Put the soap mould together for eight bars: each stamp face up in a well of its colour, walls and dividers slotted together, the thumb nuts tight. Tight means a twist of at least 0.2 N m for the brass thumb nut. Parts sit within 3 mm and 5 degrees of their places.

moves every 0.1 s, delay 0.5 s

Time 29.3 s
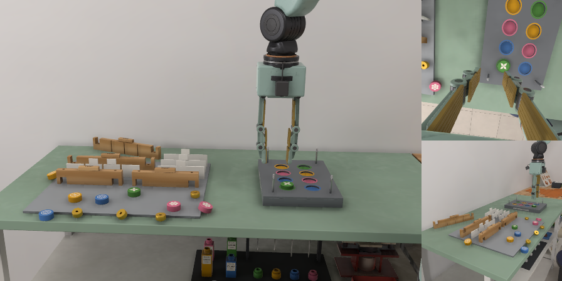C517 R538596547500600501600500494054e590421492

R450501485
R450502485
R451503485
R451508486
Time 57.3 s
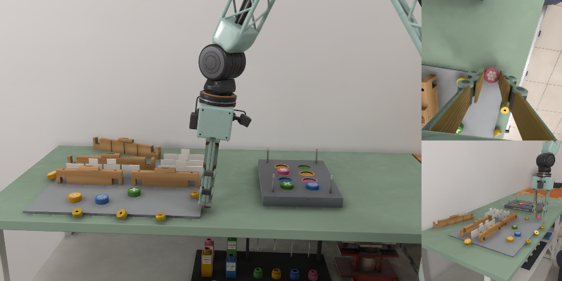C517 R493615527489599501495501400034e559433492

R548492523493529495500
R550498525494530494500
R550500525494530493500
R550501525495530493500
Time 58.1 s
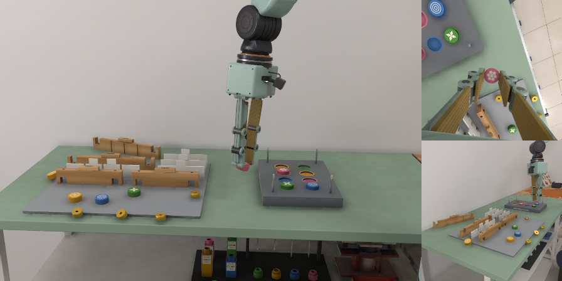C517 R520596541491599492438488423034e584423494

R548511524496528490500
R542519520497522491500
R533525516499515493500
R521528510500508495500
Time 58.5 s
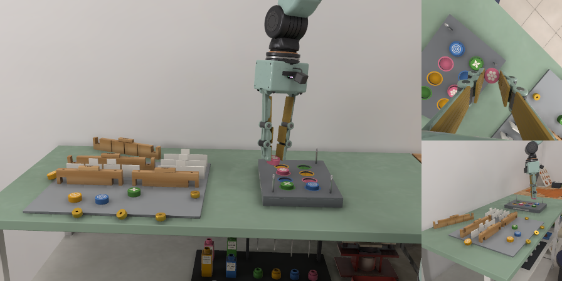C517 R542596552494599486409488459034e592423502

R510526504
R503520501
R501513500
hold
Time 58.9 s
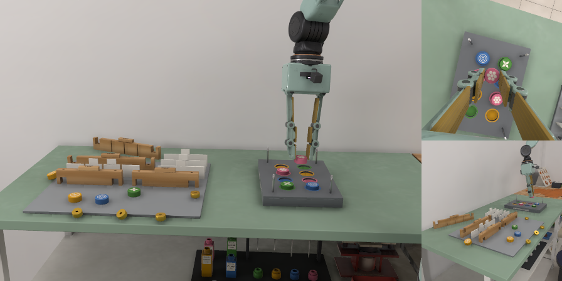C517 R561600562496598479400496499034e598426513

hold
R500500500
hold
hold
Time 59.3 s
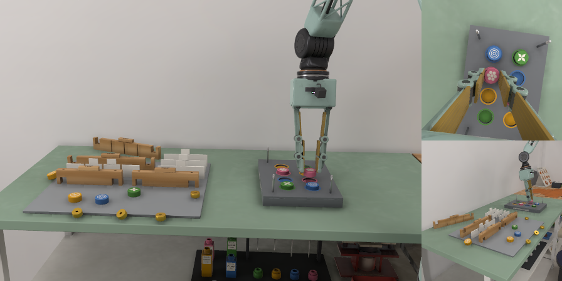C517 R567611565499598479400500506034e596431522

R501501501
R501502501
R500503501499500500500
R500504500
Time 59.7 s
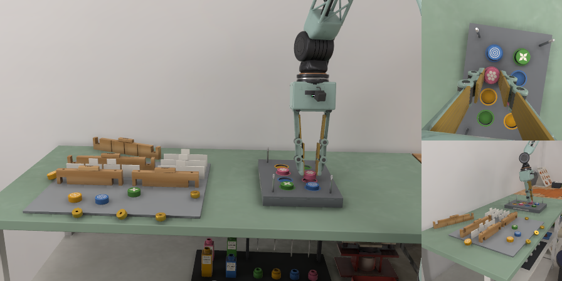C517 R567612565499598480400500506034e596431523

R500505500
R500505500
R500505500
R500505500
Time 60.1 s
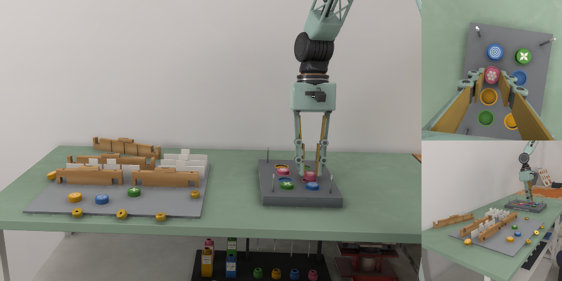C517 R567613565499598479400500506034e596432523

hold
R500500500
hold
R500500500
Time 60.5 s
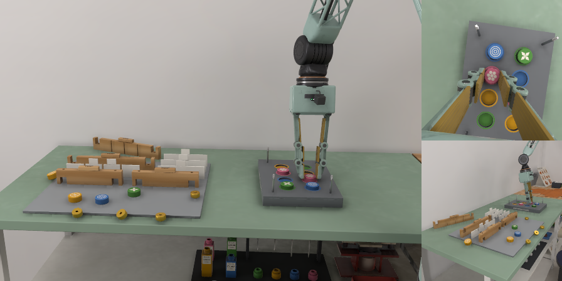C517 R567615566499598479400500506034e595433525

hold
hold
hold
R500500500500500500510
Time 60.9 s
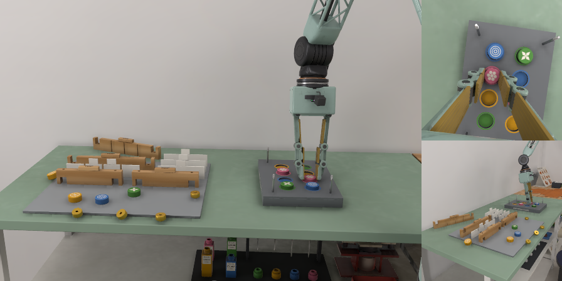C517 R567615565499598479400500506034e595433526

hold
hold
hold
hold
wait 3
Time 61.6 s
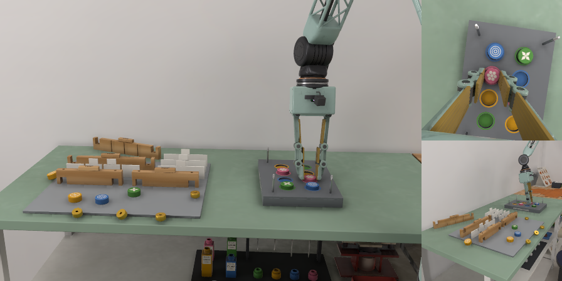C517 R567616565499598479400500506039e595433526

R500495500
R500489500500500500509
R498480500
R493474499
R480472496501500500500
R467474494
R457481492501500500500
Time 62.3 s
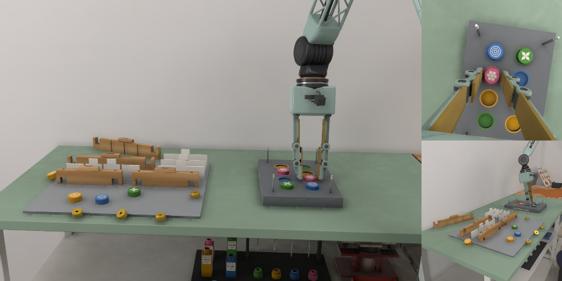C517 R567615566499598479400500506045e595433525

R451489492501500500500
R448495490501500500500
R447499490501500501500
R447500490501500502500
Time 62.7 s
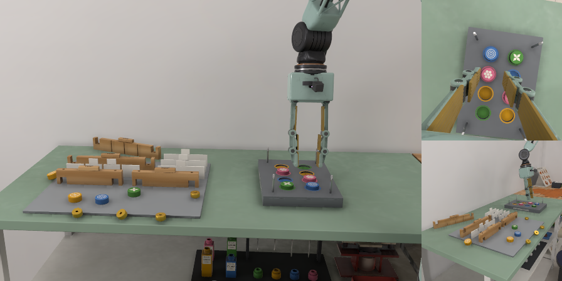C517 R563604565499598480400500506054e596428517

R447501490502500502500
R447501490502501502500
R447501490502501502500
R447501490502500503500
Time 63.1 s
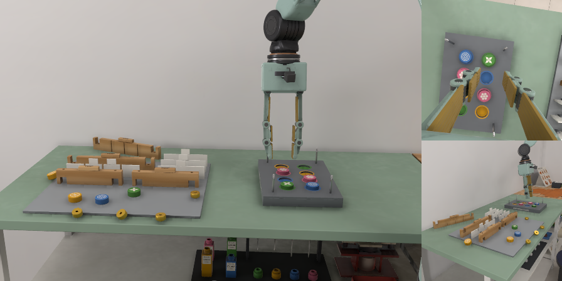C517 R543598561501599483400502506054e588428510

R447501490502500503500
R448501490502500502500
R447501490502500502500
R447501490502500502500
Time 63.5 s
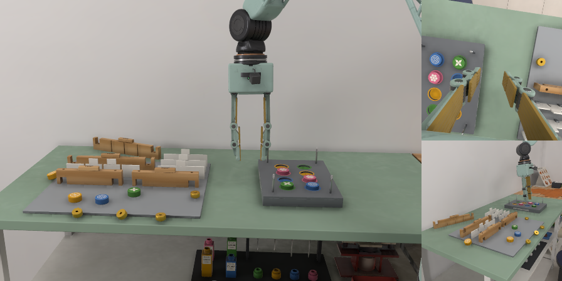C517 R521598557502599486400503506054e576430508

R447501490502500502500
R447501490502500502500
R447502490502500502500
R447502490502500502500
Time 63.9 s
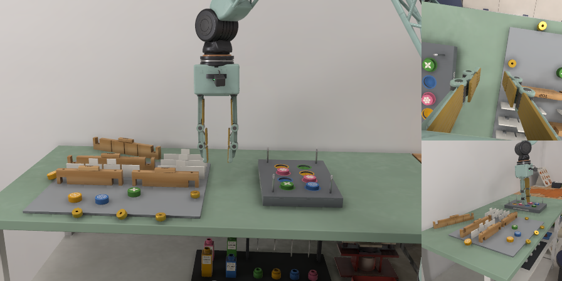C517 R498598553501599490400502507054e564435505

R447501490503500502500
R447501490503500502500
R447503490502500502500
R447506491502501502500
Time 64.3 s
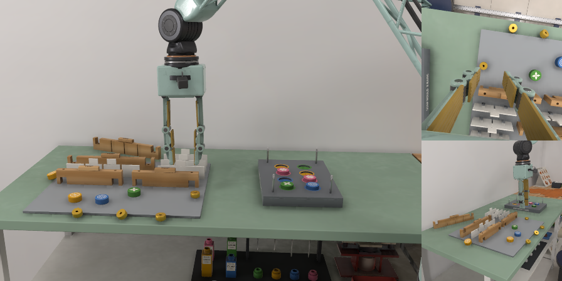C517 R475598548502600493400502507054e551441503

R449509490502500502500
R455514491502500503500
R462520493502500503500
R473523495
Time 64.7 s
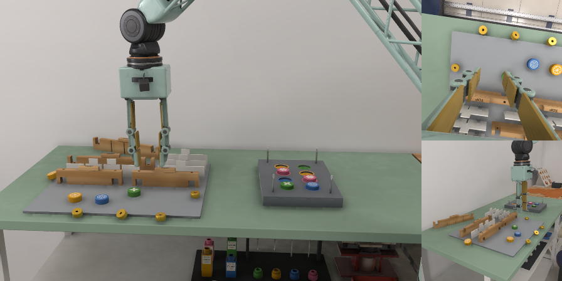C517 R452598544502600496400502507054e537448500

R484523497
R493517499
R497511499
R500506499
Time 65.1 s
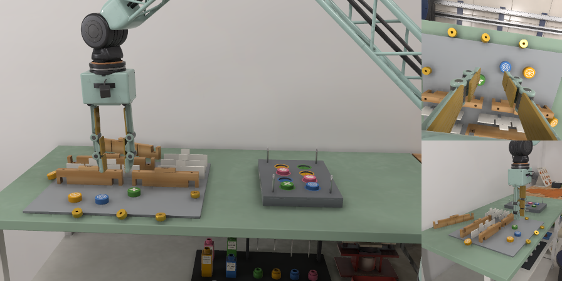C517 R431601540502600499400502507054e523459498

hold
hold
hold
R500504500
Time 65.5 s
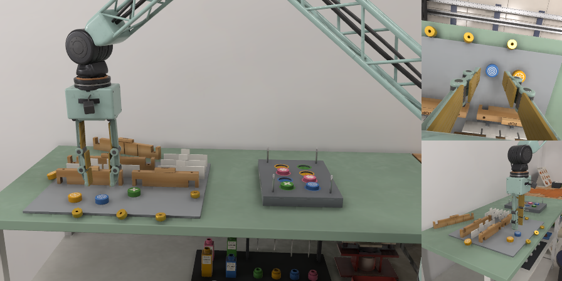C517 R423610539501600500400501507054e516467498

R501510500
R501516500
R500519500
R500516500
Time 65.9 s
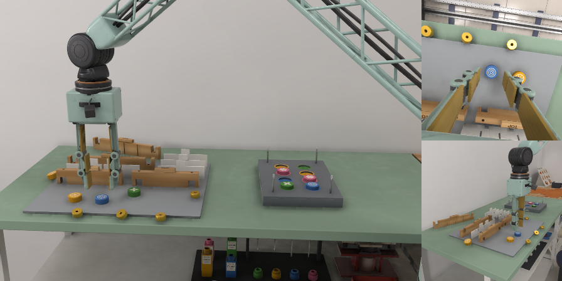C517 R423611538500600500400500507054e516467498

R500510500
hold
hold
hold
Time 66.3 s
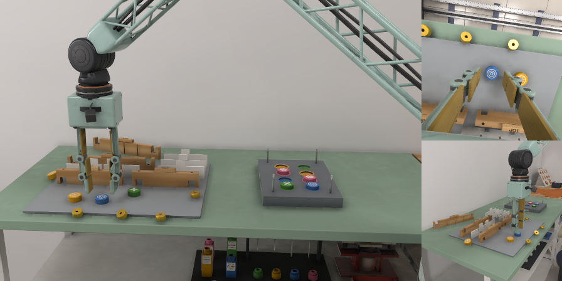C517 R423615538500600500400500507054e515468499

R500500500500500500470
hold
hold
hold
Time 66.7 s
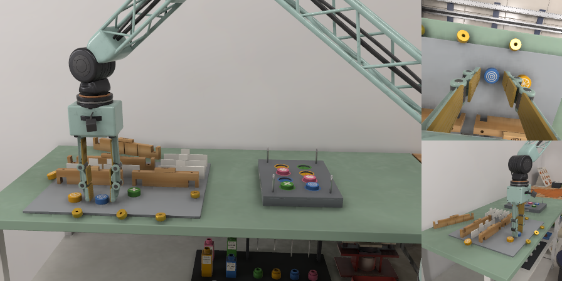C517 R423620538500600500400500507054e514470500

hold
hold
hold
hold
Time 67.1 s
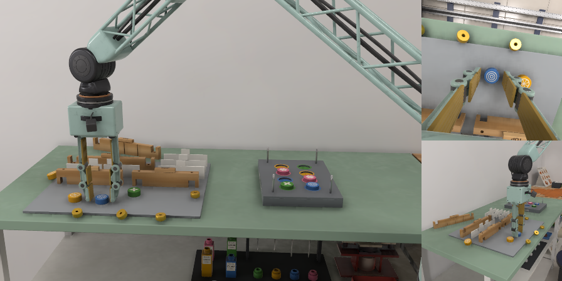C517 R423620538500600500400500507047e514470500

R500495500
R500488500
R501478500
R503471500
R510463502
R519459504
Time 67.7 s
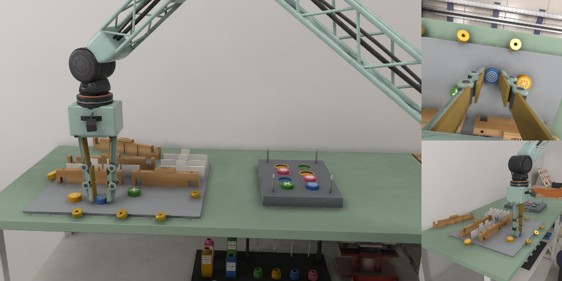C517 R423620538500600500400500507034e514470500

R532463506
R542472509
R549484511
R552491511
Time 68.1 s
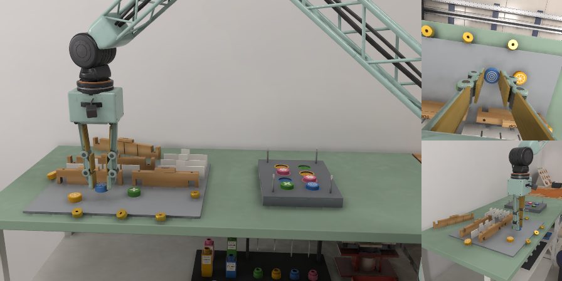C517 R424609539499600500400499507034e517466498

R553497511
R553499511
R554500511
R554500512
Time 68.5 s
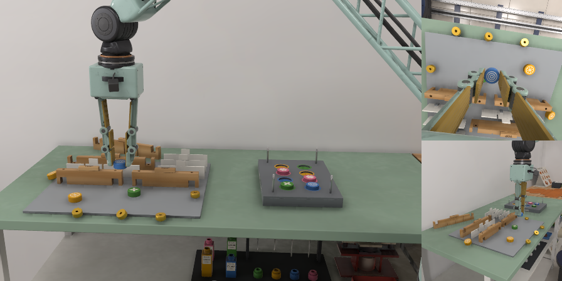C517 R439595542498600500400498507034e530453497

R554500512
R553500511
R553500511500499497500
R554500511
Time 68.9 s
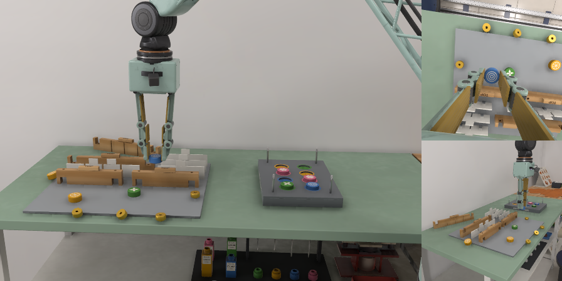C517 R462594547498600500400498507034e545442498

R554500512
R554500511
R553500512
R553501511
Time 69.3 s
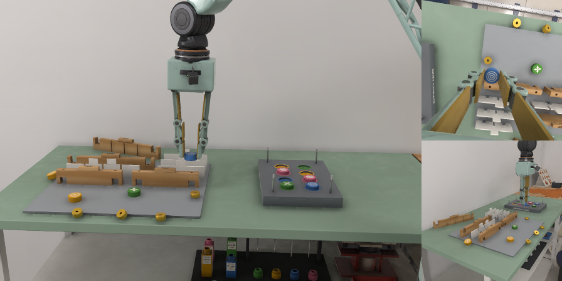C517 R485594552498600500400498507034e559434499

R553501511
R553501511
R553503511
R550505511
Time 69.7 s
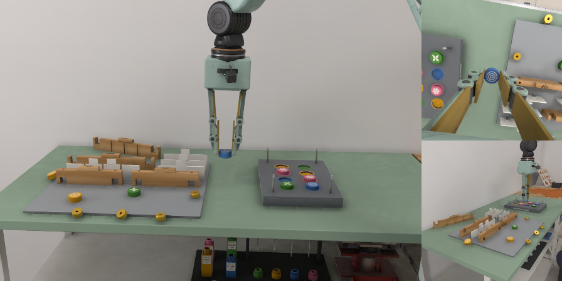C517 R509594557498600500400498506034e573429499

R542509510
R533513507
R520521504
R508527502
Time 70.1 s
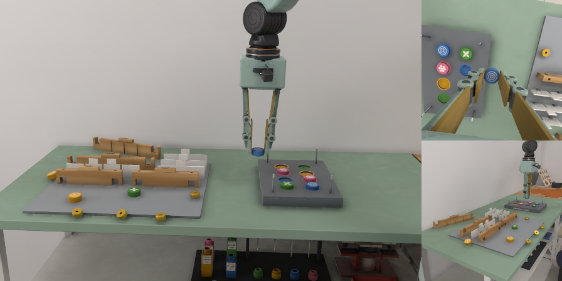C517 R532594562498600499400498506034e585424500

R501529501
R500527500
R500519500
R500512500
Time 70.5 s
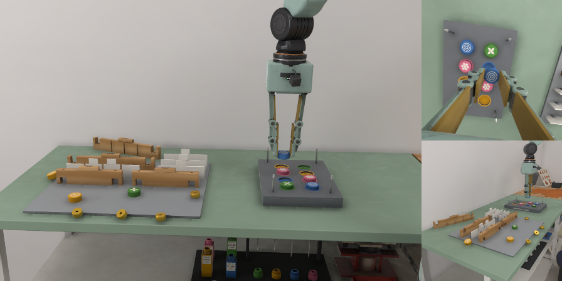C517 R549599565499600499400499506034e593423503

hold
hold
R500500500
hold
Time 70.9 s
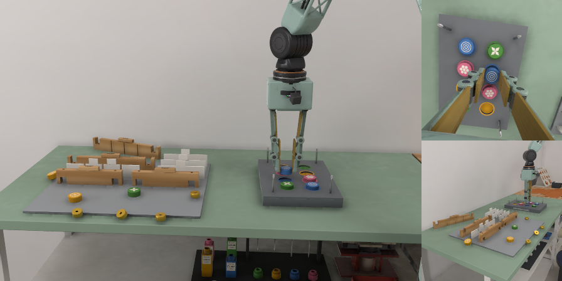C517 R550611565501600499400501506034e587428511

hold
hold
hold
R500501500
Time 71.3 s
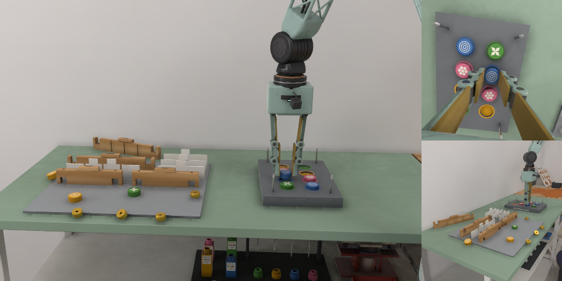C517 R550612565500600500400500506034e586429512

R500502500
R500504499
R500505499
R500505500
R500505500500500501500
R500505500
R500504500
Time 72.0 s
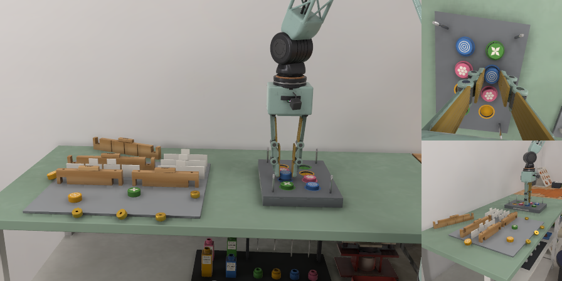C517 R550613566500600500400500506034e586429513

R500500500
hold
hold
hold
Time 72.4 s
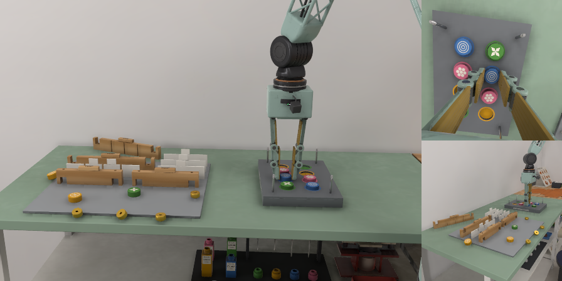C517 R550615565500600500400500506034e585430514

hold
hold
R500500501500500500510
hold
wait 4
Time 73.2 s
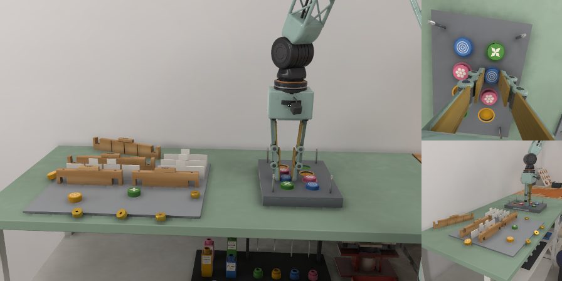C517 R550616565500600500400500506034e585430515

R500495500
R500488500
R500479500
R500473500
R499471499
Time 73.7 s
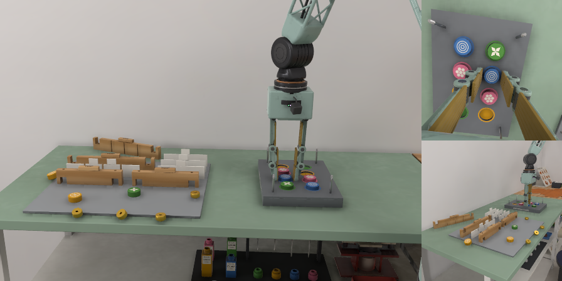C517 R550616565500600500400500506044e585430515

R495473499500499500510
R483478498
R470484495
R458490493
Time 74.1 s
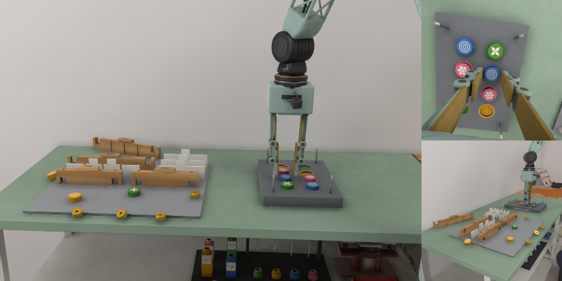C517 R550611566499600500400499506044e588428511

R450494492
R446498492
R446500492
R446501492
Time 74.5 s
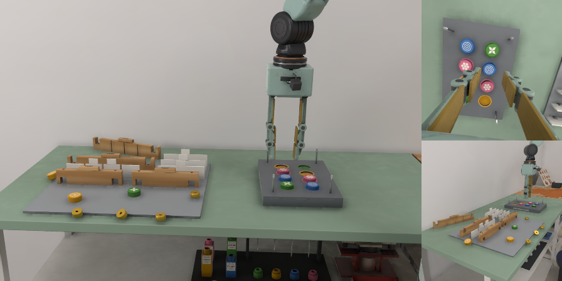C517 R547599565499600501400499505054e592424503

R446501491
R446501492500501502500
R447501491
R446501491499500502500
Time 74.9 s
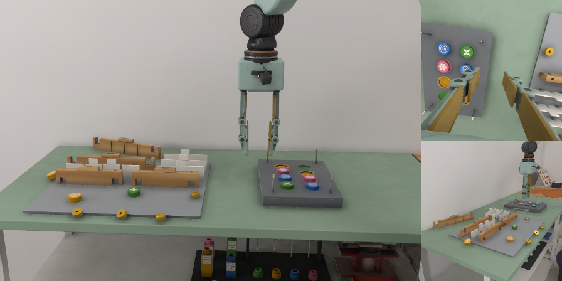C517 R526595562501600501400501506054e582426501

R446501491
R446501492
R446501492
R446502492
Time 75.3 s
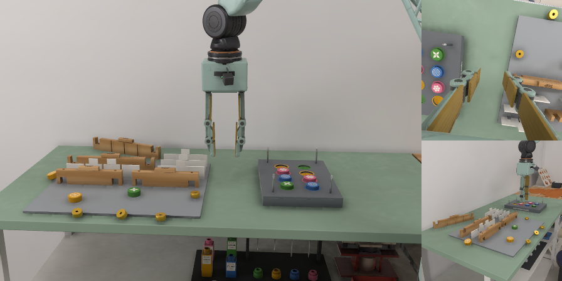C517 R503595558502600501400502506054e568431501

R446502492
R446502492
R446501492
R446501491
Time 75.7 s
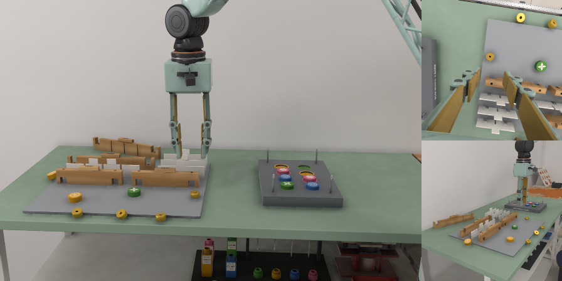C517 R480595554502600500400502506054e555438501

R446502492
R446503492
R446503492
R446507492
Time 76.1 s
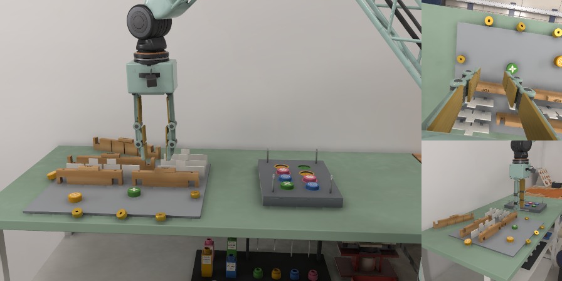C517 R456595550502600500400502506054e541446501

R448512493501500502500
R454520493
R463525494
R475528497
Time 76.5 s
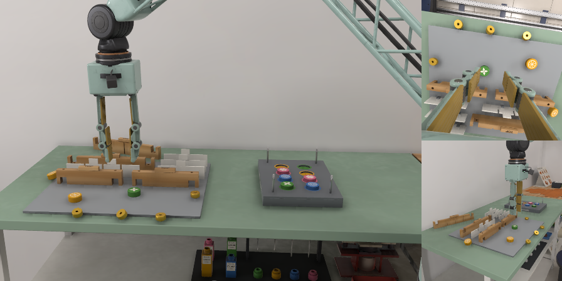C517 R433595546502600500400502506054e526458500

R486527499
R495520501
R498512501
R500505501
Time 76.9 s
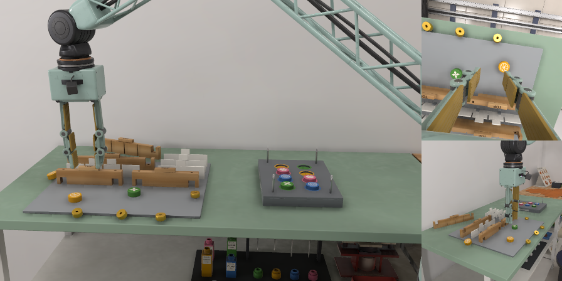C517 R411599542503600500400502506054e511473499

hold
hold
R500499500
R500500500
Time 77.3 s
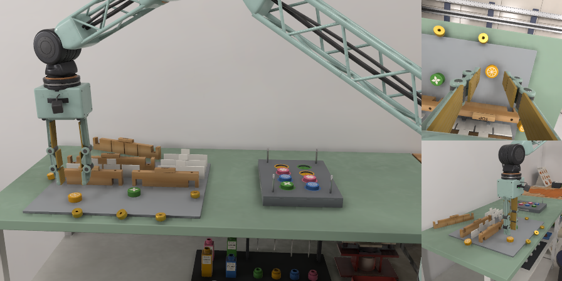C517 R404610541502600500400502506054e504482500

R500504500
R500510500
R500516500
R501518500500501501500
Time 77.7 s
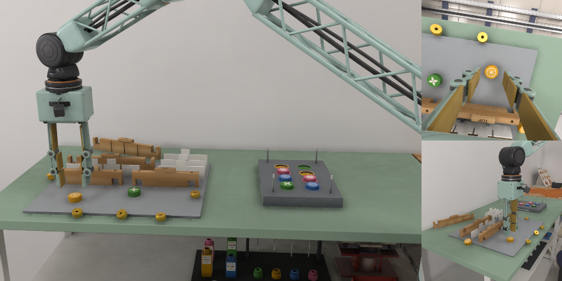C517 R404611542500600501400500506054e505482500

R501516500
R500510500
hold
R500501500
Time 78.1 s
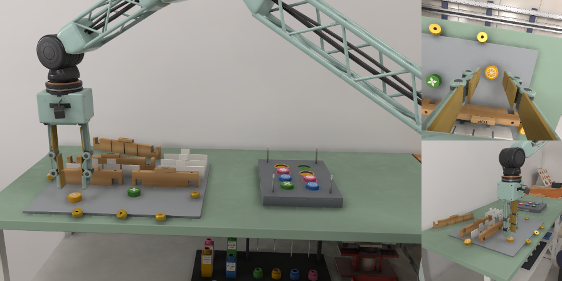C517 R404613541500600501400500506054e504482500

R500500500500500500469
hold
hold
hold
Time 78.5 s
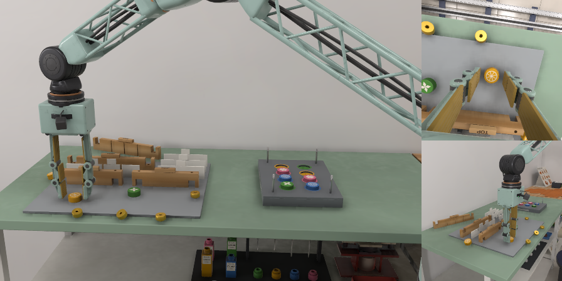C517 R404620542500600500400500507054e503484501

hold
hold
hold
hold
